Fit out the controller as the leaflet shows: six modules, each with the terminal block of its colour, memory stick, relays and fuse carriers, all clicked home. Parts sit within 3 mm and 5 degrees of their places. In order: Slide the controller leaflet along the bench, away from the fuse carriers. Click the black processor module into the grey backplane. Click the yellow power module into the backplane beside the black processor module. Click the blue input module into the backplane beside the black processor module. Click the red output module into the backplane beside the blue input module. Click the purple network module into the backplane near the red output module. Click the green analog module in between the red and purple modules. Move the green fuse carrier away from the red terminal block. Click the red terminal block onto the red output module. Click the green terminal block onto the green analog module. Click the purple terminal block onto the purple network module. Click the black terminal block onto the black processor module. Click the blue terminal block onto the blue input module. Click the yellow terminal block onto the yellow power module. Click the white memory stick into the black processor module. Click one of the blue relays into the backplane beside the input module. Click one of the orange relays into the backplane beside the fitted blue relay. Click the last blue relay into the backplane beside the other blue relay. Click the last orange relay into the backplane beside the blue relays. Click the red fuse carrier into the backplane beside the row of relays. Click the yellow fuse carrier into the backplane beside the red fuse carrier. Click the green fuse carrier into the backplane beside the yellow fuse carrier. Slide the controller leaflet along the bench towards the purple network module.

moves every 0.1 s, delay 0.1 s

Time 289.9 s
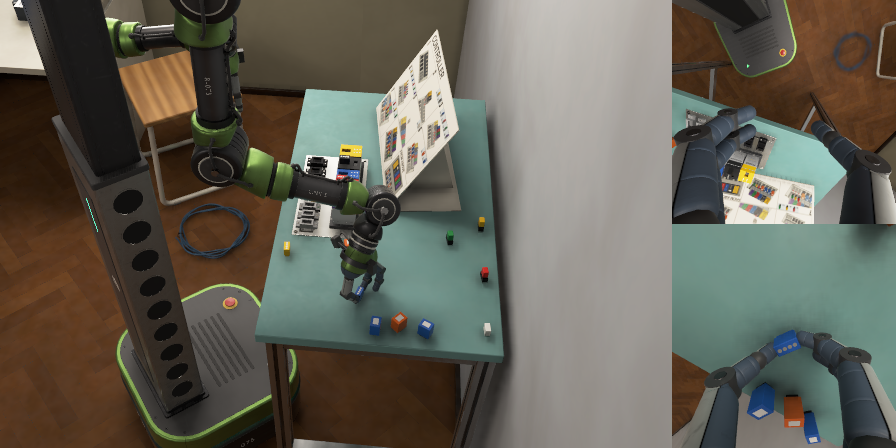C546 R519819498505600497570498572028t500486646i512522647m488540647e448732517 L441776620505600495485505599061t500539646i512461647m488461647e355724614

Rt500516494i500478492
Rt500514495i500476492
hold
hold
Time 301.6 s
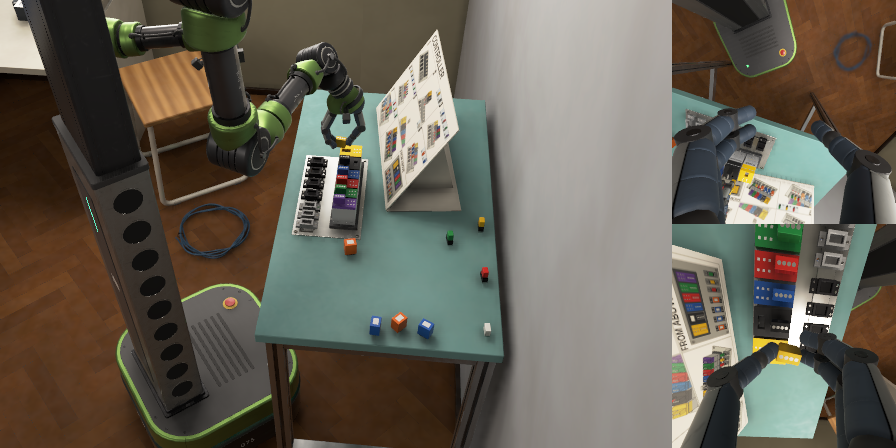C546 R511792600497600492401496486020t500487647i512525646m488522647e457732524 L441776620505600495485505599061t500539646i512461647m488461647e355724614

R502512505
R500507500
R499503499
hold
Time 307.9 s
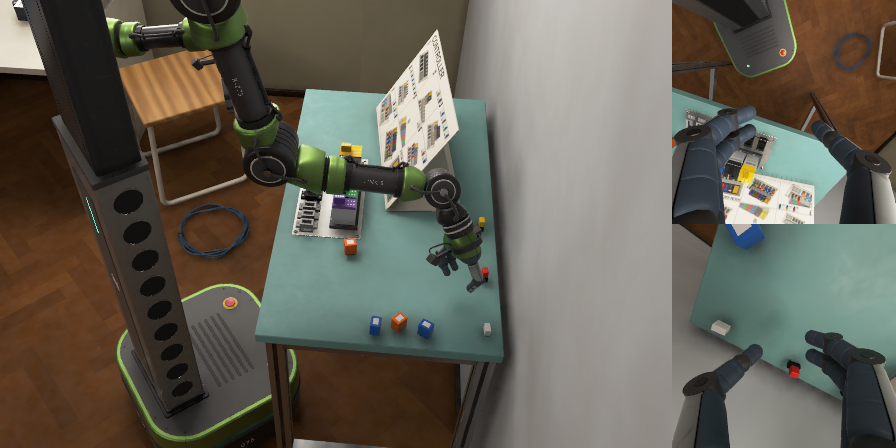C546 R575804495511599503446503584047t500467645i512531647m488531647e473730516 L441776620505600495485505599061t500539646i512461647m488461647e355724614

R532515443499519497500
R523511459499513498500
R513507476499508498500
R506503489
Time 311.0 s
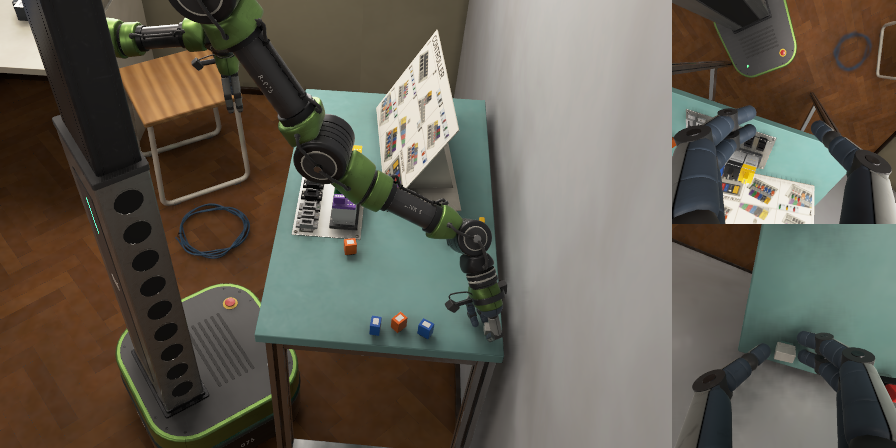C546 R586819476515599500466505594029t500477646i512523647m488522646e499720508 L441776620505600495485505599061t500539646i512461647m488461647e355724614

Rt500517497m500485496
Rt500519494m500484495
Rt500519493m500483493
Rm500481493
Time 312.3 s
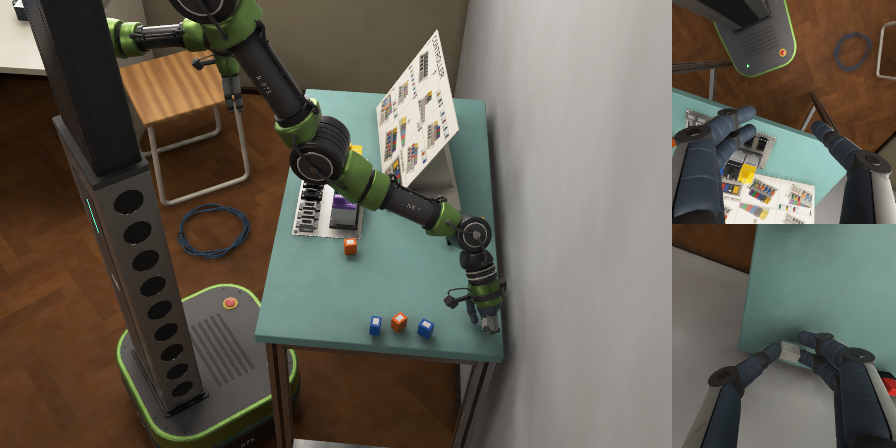C546 R585817477515599500471505595015t500489646i512523647m488520647e497722508 L441776620505600496485505599061t500539646i512461647m488461647e355724614

R469475553501539499500
R464477562502545498500
R462479565503547497500
R461482567504547496500
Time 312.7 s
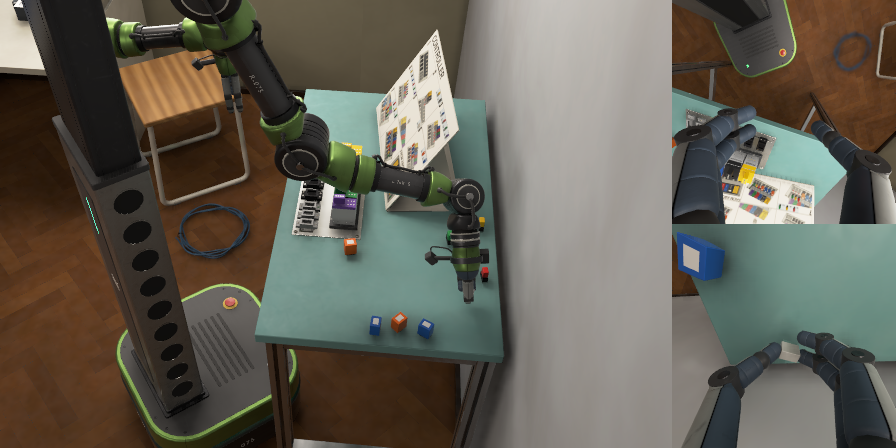C546 R575809494516599495513503599015t500489646i512523647m488520647e488726515 L441776620505600496485505599061t500539646i512461647m488461647e355724614

R461483567506546494500
R461484565509546492500
R461486563511545490500
R463487559513544489500
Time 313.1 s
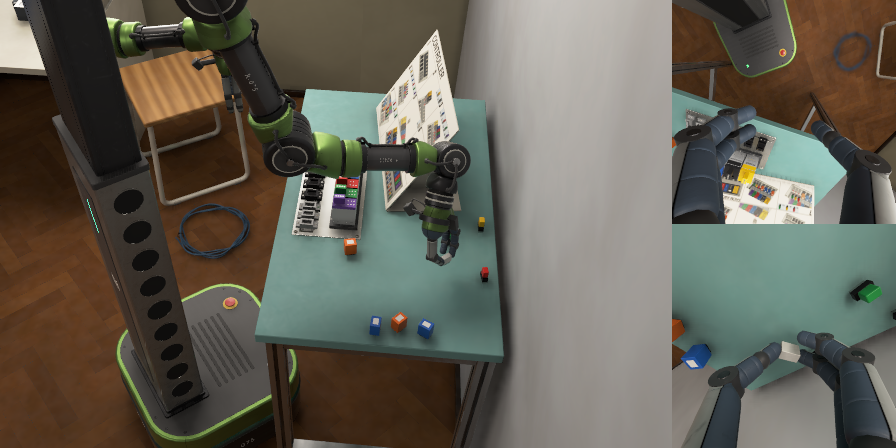C546 R564804516521597492560494579015t500489646i512523647m488520647e480728521 L441776620505600495485505599061t500539646i512461647m488461647e355724614

R465489556515543489500
R468490552516544490500
R470491549517544492500
R472491547517544496500
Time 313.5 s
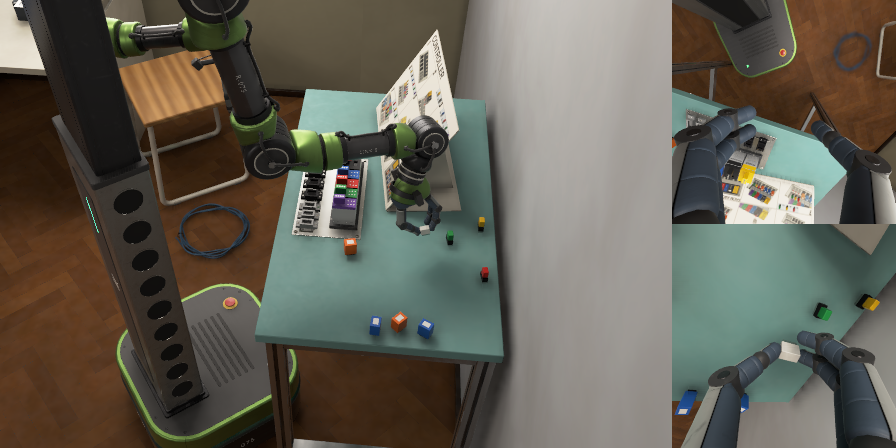C546 R553800534530595494588474540015t500489646i512523647m488520647e470731521 L441776620505600495485505599061t500539646i512461647m488461647e355724614

R473492546516544501500
R474492547514545506500
R473492548512545512500
R472492551510544516500
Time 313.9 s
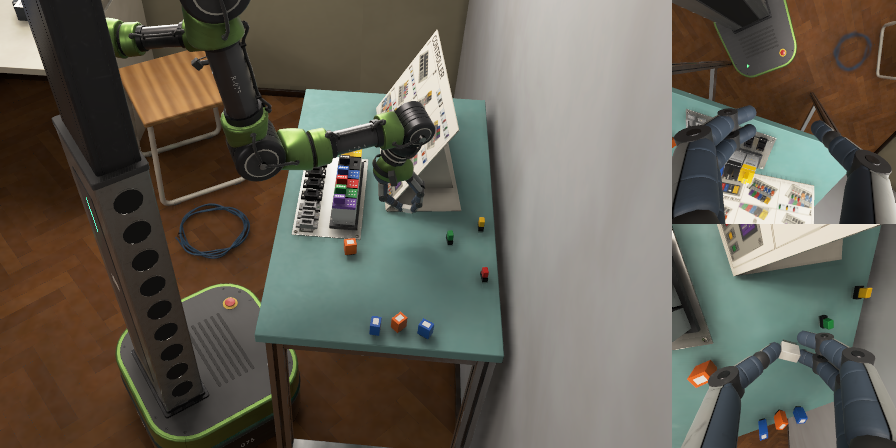C546 R544798550528596495595472488015t500489646i512523647m488520647e465732521 L441776620505600495485505599061t500539646i512461647m488461647e355724614

R471492554508543519500
R468493559505543519500
R466493563503544518500
R463495567501545516500
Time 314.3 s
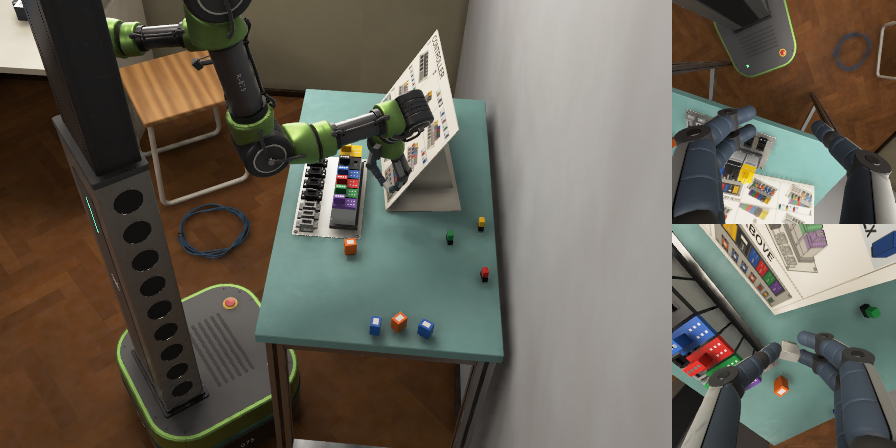C546 R535795567506600494581492443015t500489646i512523647m488520647e468731523 L441776620505600495485505599061t500539646i512461647m488461647e355724614

R462497567500545513500
R465500560500541509500
R470503550500535506500
R480505533501524503500
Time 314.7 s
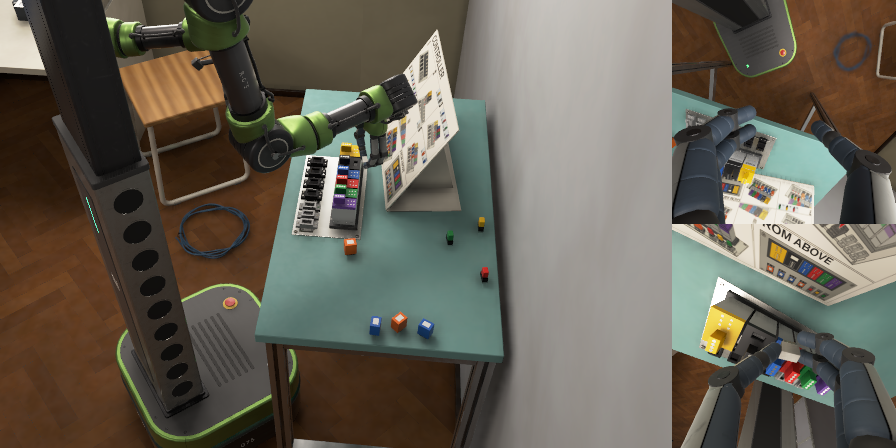C546 R523795588490599494546500411015t500489646i512523647m488520647e467731526 L441776620505600495485505599061t500539646i512461647m488461647e355724614

R489506519501514502500
R495505508501507500500
R498503503
hold
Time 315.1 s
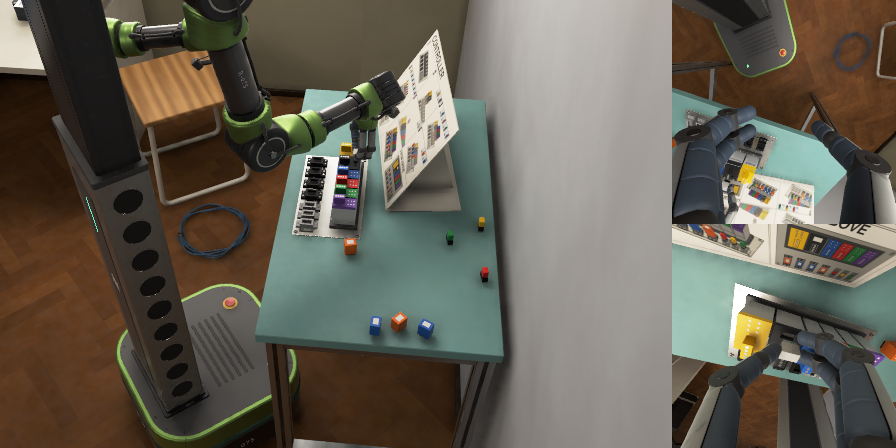C546 R519796595487599497531501405015t500489646i512523647m488520647e465731526 L441776620505600495485505599061t500539646i512461647m488461647e355724614

hold
hold
R501504500500499502500
R502507499499499504500
R502509499499499504500
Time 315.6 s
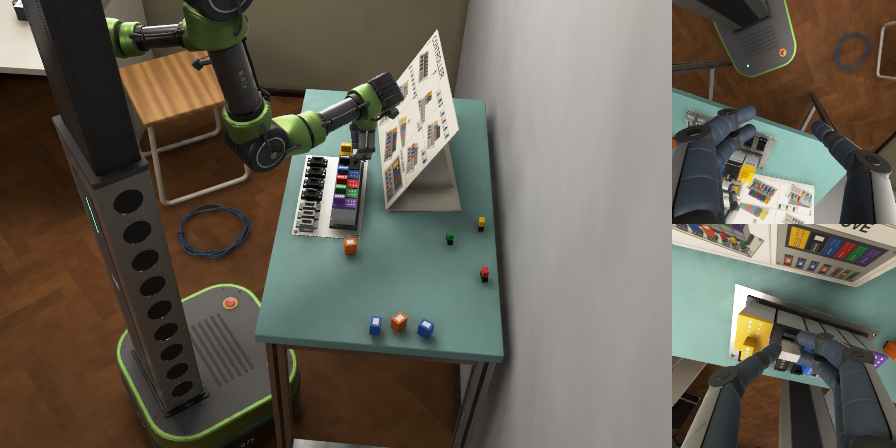C546 R519797595487599497530501405015t500489646i512523647m488520647e465731526 L441776620505600495485505599061t500539646i512461647m488461647e355724614

R500509499
R499509499
R499509499
R499510499
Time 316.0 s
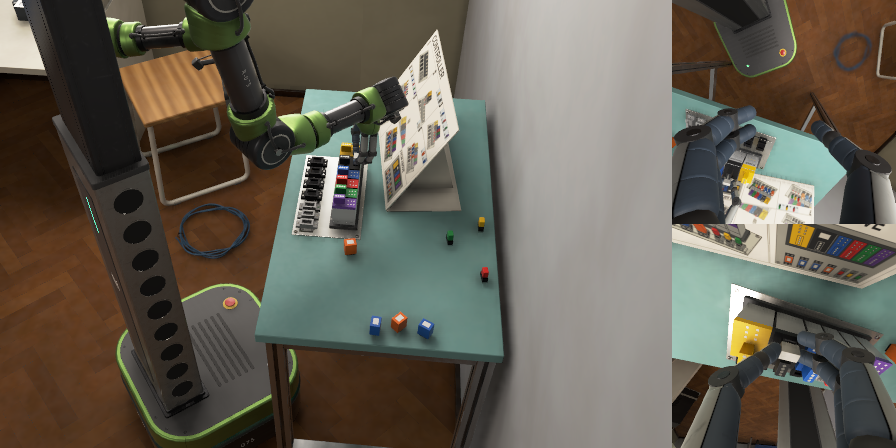C546 R519800595483598496531501405015t500489646i512523647m488520647e468731528 L441776620505600495485505599061t500539646i512461647m488461647e355724614

R499511499
R499514499
R500515499
R500513499
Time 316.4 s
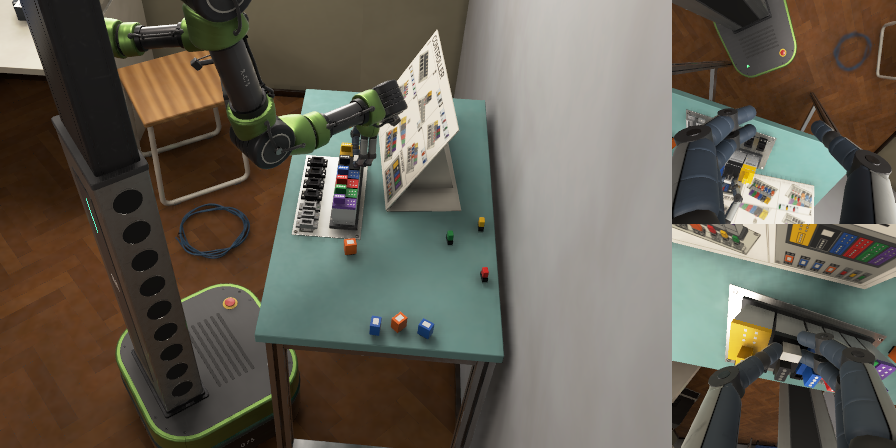C546 R519802595483598496531502405014t500491645i512523647m488522647e468731528 L440776620506600495485505599061t500539646i512461647m488461647e355723614

R500511498500500500500
R500507498
R500502498t500510496
R500499498
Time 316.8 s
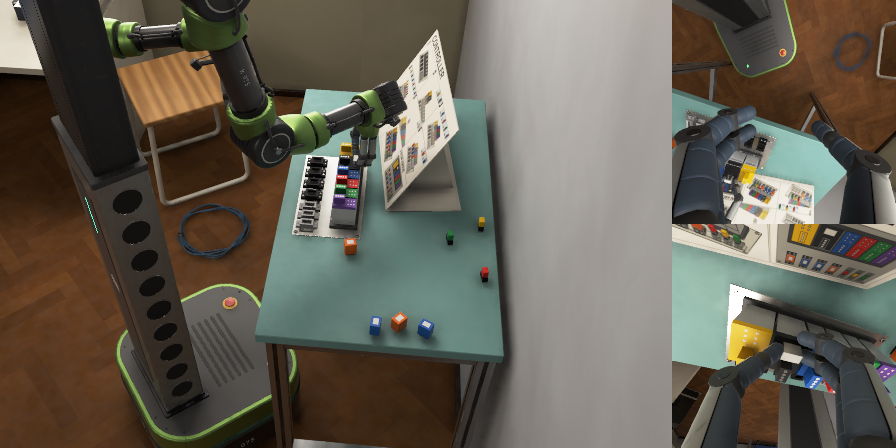C546 R519802595483598496531502405014t500491645i512523647m488522647e469730529 L440776620506600495485505599061t500539646i512461647m488461647e355724614

R500497499
R500497499
hold
hold
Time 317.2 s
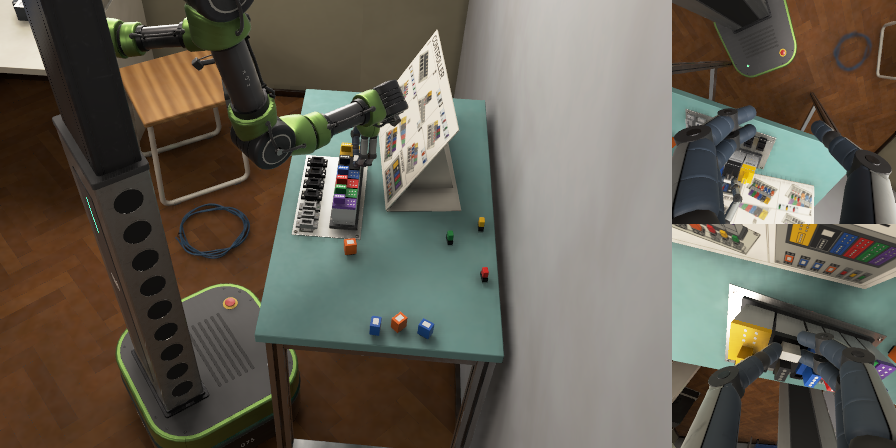C546 R519802595483598496531501405015t500490645i512523647m488521647e468731528 L441776620505600495485505599061t500539646i512461647m488461647e355724614

R500497499
hold
R500497500
R499497500
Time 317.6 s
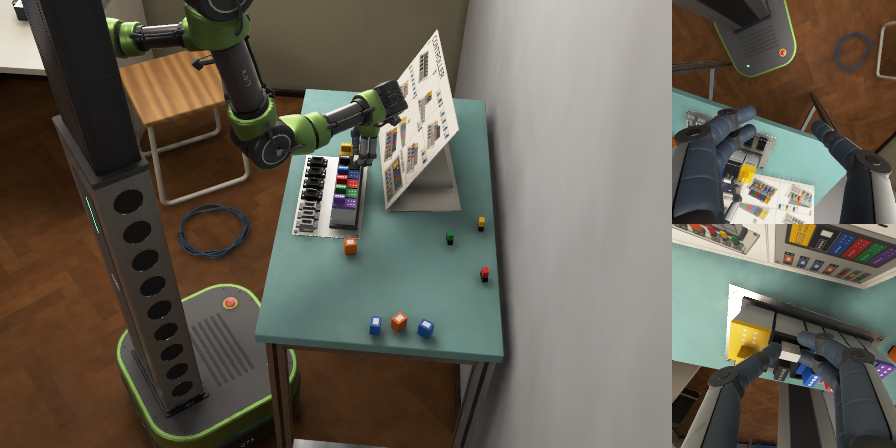C546 R519802595483598496531502405015t500490646i512523647m488521647e468731528 L441776620505600495485505599061t500539646i512461647m488461647e355724614

hold
hold
hold
R500495500
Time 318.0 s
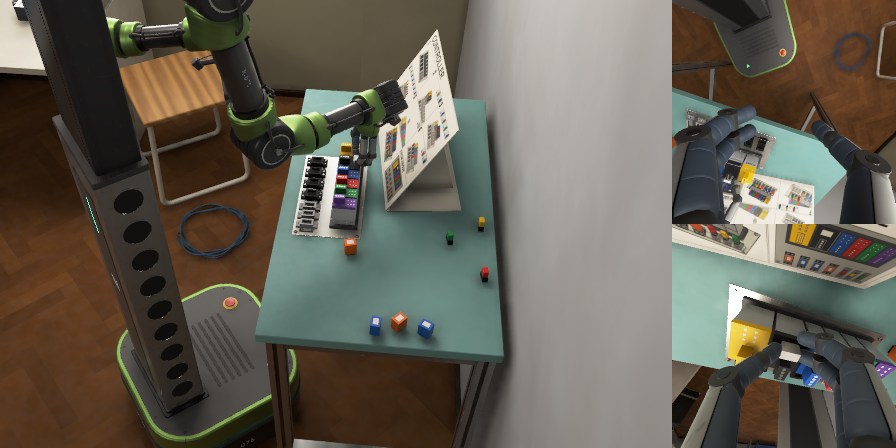C546 R519802595483598496531502405015t500490646i512523647m488521647e468731528 L441776620505600495485505599061t500539646i512461647m488461647e355724614

R500493500
R500491500
R499489499
R499490499
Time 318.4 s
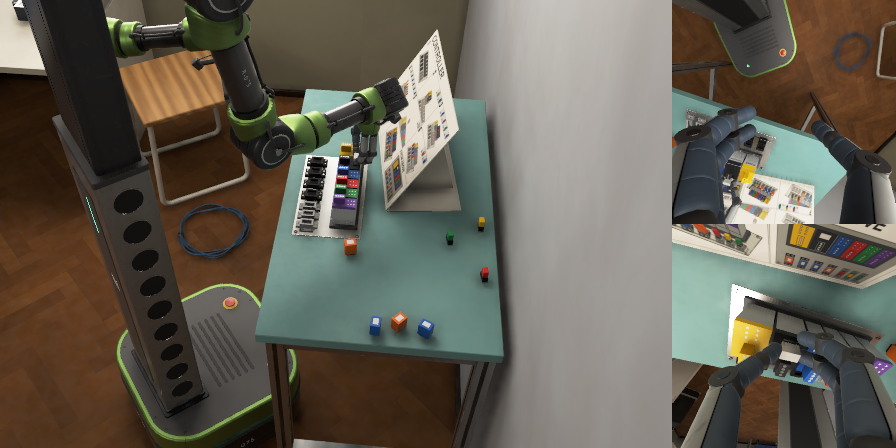C546 R520800595483598496531502405015t500490646i512523647m488521647e468731528 L441776620505600495485505599061t500539646i512461647m488461647e355724614

R499492498
R500494499
hold
hold
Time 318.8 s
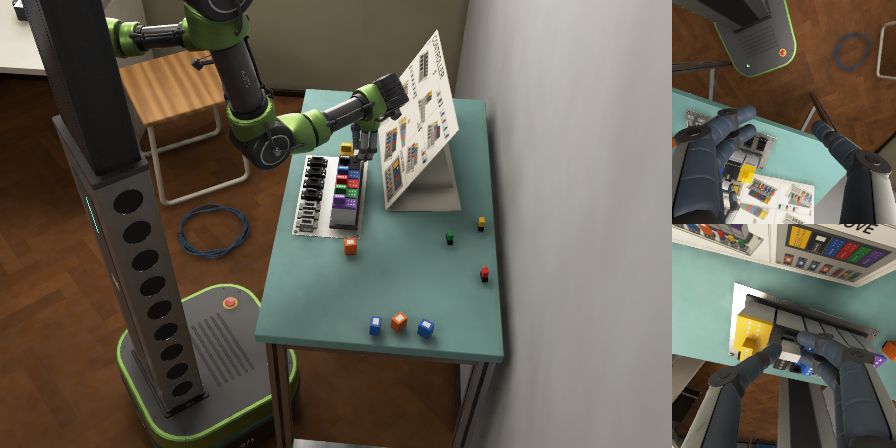C546 R520797595483598496531502405015t500490646i512523647m488521647e467731528 L441776620505600495485505599061t500539646i512461647m488461647e355724614

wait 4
R499500498
hold
hold
R499502499
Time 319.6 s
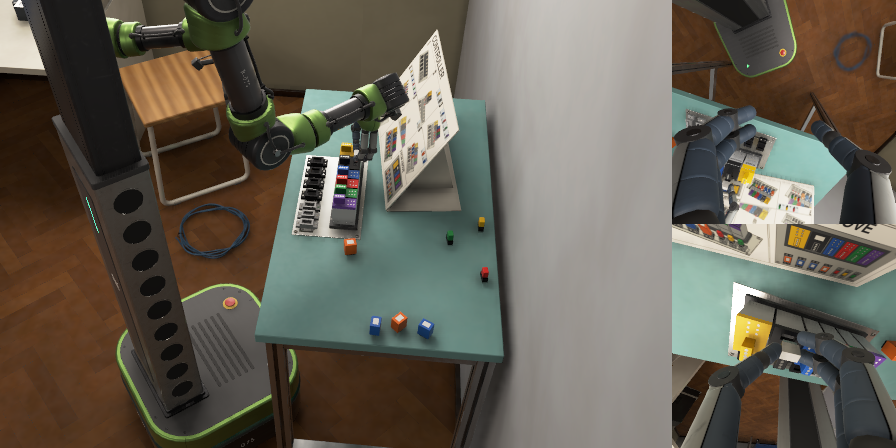C546 R520797595483598496531502405015t500490646i512523647m488521647e467731528 L441776620505600495485505599061t500539646i512461647m488461647e355724614

R499505500499501500500
R499507500
R499508500
R499508499
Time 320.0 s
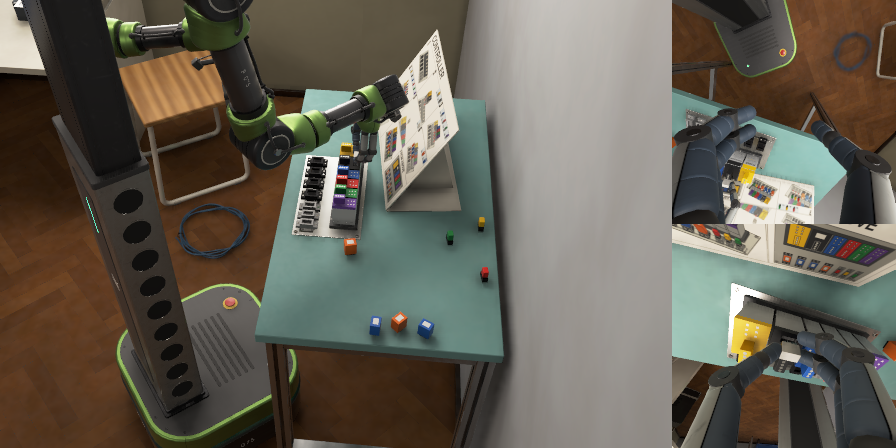C546 R519799595483598495530501405015t500490646i512523647m488521647e467731528 L441776620505600495485505599061t500539646i512461647m488461647e355724614

R499509499
R499510499
R499512499
R499514498
